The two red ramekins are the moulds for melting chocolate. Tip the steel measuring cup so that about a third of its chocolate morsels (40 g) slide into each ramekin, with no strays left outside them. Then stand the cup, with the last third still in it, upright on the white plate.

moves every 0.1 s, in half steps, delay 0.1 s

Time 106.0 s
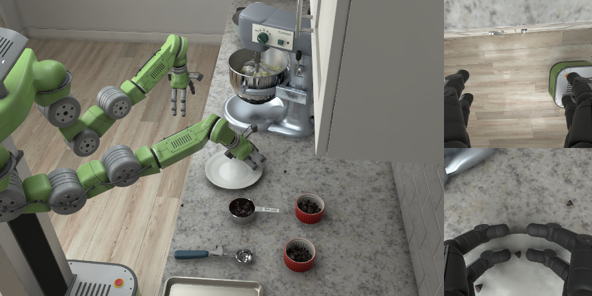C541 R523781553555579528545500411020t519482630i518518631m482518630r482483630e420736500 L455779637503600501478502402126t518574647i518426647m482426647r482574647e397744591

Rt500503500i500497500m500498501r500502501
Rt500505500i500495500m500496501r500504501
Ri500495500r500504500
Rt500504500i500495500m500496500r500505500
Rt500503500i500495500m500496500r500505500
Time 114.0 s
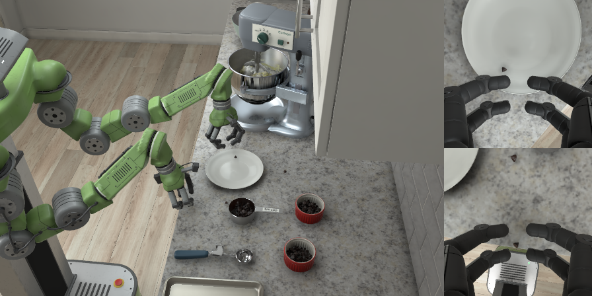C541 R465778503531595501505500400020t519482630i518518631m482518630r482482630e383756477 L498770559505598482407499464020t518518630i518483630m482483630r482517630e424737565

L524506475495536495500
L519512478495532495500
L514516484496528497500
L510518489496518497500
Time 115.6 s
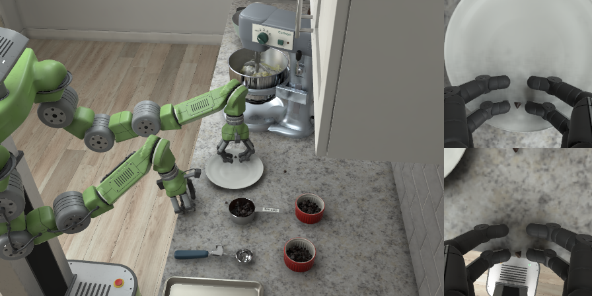C541 R466785504531595501505500400020t519482630i518518631m482518630r482482630e382760477 L505784553501597476400500495020t518518630i518483630m482483630r482517630e430743564

R498502498 L496500499
Rm500500501 Lm500499501
hold
Rt500503500i500497500m500498501r500502501 Lt500496500i500502501m500502501r500498501
Rt500505501i500495500m500496501r500504501 Lt500495500i500504500m500504500r500496500
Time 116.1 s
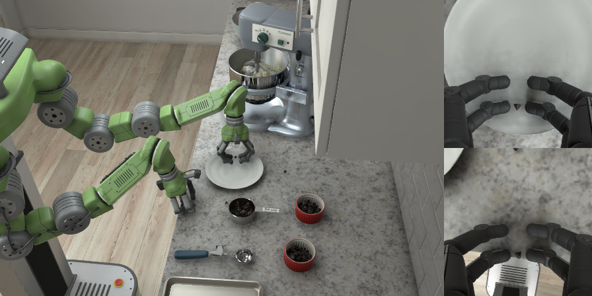C541 R466786504531595501505500400019t519482630i518517631m482517630r482482630e382760477 L505784553501597476400500495019t518518630i518483630m482483630r482517630e430743564

Ri500495500m500496501r500504501 Lt500495500i500505500m500505500r500495500
Rt500504500i500495500m500495500r500505500 L498500500t500496500i500505500m500505500r500495500
Rt500503500i500495500m500495500r500505500 Lt500497500i500505500m500505500r500495500
Rt500503500i500495500m500495500r500505500 Lt500497500i500505500m500505500r500495500
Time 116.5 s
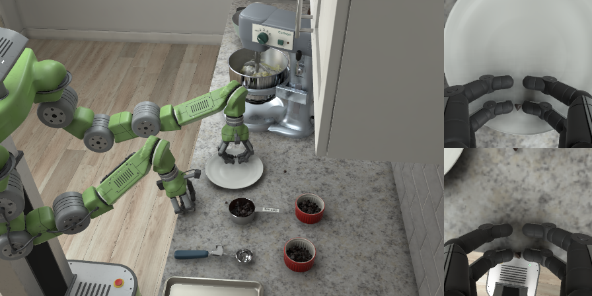C541 R466786504531595501505500400008t519488631i518512631m482512630r482487630e382760477 L505784553501597476400500495008t518512631i518488631m482488630r482512631e430743564

Rt500504500i500495500m500496501r500504501 Lt500497500i500505500m500505500r500495500
Rt500504500i500495500m500495501r500505501 Lt500496500i500505500m500505500r500494500
Rt500504500i500495500m500495500r500505500 Lt500496500i500505500m500506499r500494499
Rt500504499i500495499m500494499r500506499 L498502498t500496500i500505500m500501499r500498499
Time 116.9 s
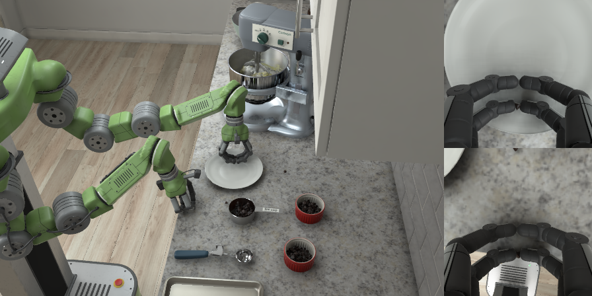C541 R466785504531595501505500400000t519492631i518506631m482509632r482490632e382760477 L505784553501597476400500495000t518508631i518494631m482490632r482510632e430743564

Rt500505499i500494499m500498499r500502499 Lt500495499i500506499
Rt500505499 Lt500495499i500506499
Rt500506499 Lt500494499
Rt500504498i500497498 Lt500498498i500504497m500502499r500498499
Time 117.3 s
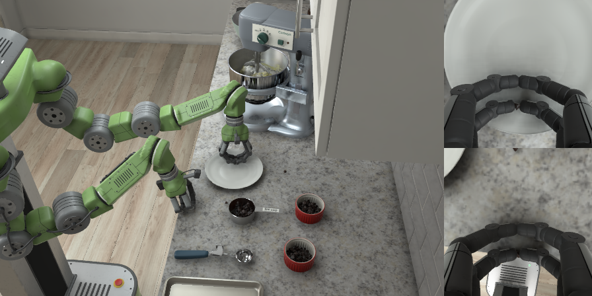C541 R466785504531595501505500400000t519494633i518505633m482509631r482491631e382760477 L505784553501597476400500495000t518506632i518494633m482489631r482510631e430743564

Rt500503497i500495497m500497499r500503499 Lt500497497i500506496m500504498r500496498
Rm500496499
hold
Ri500494497 Lt500497498
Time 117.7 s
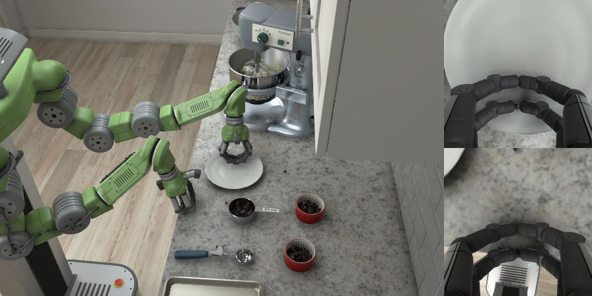C541 R466785504531595501505500400000t519494632i518506633m482509631r482491631e382760477 L505784553501597476400500495000t518506632i518494633m482489631r482510631e430743564

hold
hold
hold
hold
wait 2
